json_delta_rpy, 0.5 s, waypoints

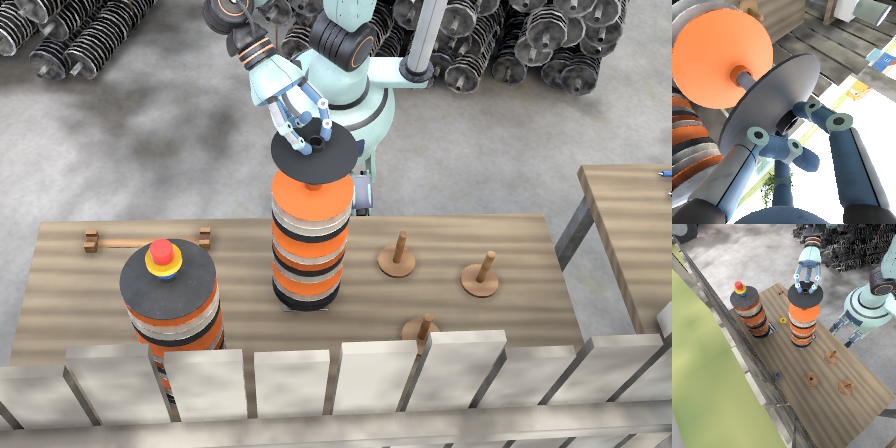R 433 -104 499, 59 53 -61, 46 40 79, 33, tips 0 28 102, 21 8 149, -21 9 149. Base. Camera 1224 -177 1335, -59 10 -80, 7 99 7

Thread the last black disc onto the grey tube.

{"arm": {"position": {"x": 0.0, "y": 0.9, "z": -64.7}, "grip": 0.13, "thumb": {"thumb_x": 0.0, "thumb_y": 0.2, "thumb_z": -0.7}, "index": {"index_x": -10.9, "index_y": -2.3, "index_z": -3.3}, "middle": {"middle_x": 9.6, "middle_y": -1.6, "middle_z": -3.0}}}
